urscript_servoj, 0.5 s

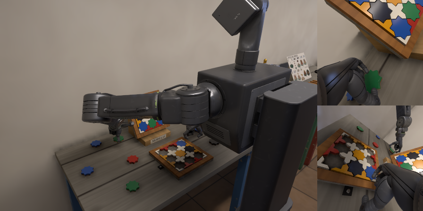R joints 63 58 -104 123 48 -35 14, 360 -122 49, -3 -3 -100, 43 90 -4, 32, tips 13 8 91, 13 70 92, 6 36 61, -9 34 53, -19 34 47. L joints 82 42 -118 83 54 -25 48, 596 202 53, 0 0 -100, -93 37 0, 27, tips 13 -12 91, 13 -66 92, 6 -37 54, -8 -34 49, -18 -34 44. Torso joints 802. Base. Camera -315 619 695, 73 -55 -41, -60 -80 0
servoj([1.0957, 1.0153, -1.8087, 2.1477, 0.8382, -0.6068, 0.2429]) # right
rq_move(153) # right
set_thumb([0.013, 0.008, 0.091]) # right
set_index([0.013, 0.070, 0.092]) # right
set_middle([0.006, 0.036, 0.061]) # right
set_ring([-0.009, 0.034, 0.053]) # right
set_little([-0.019, 0.034, 0.047]) # right
servoj([1.4278, 0.7270, -2.0573, 1.4482, 0.9432, -0.4322, 0.8428]) # left
rq_move(168) # left
set_thumb([0.013, -0.012, 0.091]) # left
set_index([0.013, -0.066, 0.092]) # left
set_middle([0.006, -0.037, 0.054]) # left
set_ring([-0.008, -0.034, 0.049]) # left
set_little([-0.018, -0.034, 0.044]) # left
set_torso([0.802])
set_base([0.000, 0.000, 0.0000])

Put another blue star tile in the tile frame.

servoj([1.2660, 1.1710, -1.9170, 1.8977, 1.4085, -0.4281, -0.2876]) # right
rq_move(152) # right
set_index([0.013, 0.069, 0.092]) # right
set_middle([0.005, 0.036, 0.062]) # right
set_ring([-0.009, 0.034, 0.055]) # right
set_little([-0.018, 0.033, 0.049]) # right
servoj([1.2815, 0.8993, -1.9459, 1.9916, 0.4217, -0.7854, 1.2738]) # left
rq_move(216) # left
set_thumb([0.013, -0.019, 0.090]) # left
set_index([0.014, -0.058, 0.090]) # left
set_middle([0.006, -0.038, 0.053]) # left
set_ring([-0.008, -0.035, 0.048]) # left
set_little([-0.018, -0.035, 0.043]) # left
set_base([0.000, 0.000, -0.0001])
